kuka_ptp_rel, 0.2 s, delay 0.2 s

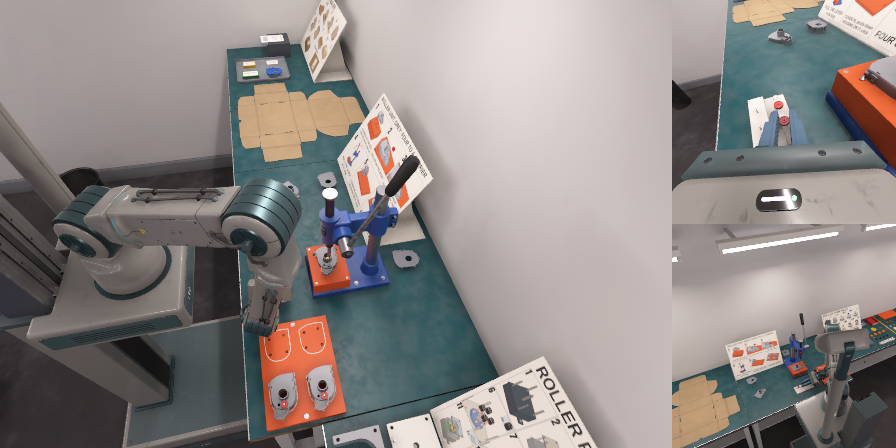R joints 28 64 -3 130 82 62 -16, 373 33 28, 21 86 -47, 97 -24 -1, 14. Torso joints 600. Camera 398 -526 888, 16 62 -77, 98 -22 2

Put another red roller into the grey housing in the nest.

PTP_REL {A1 0.41, A2 -4.51, A3 -1.52, A4 -1.62, A5 -4.65, A6 2.27, A7 6.68}
GRIP(0.4)
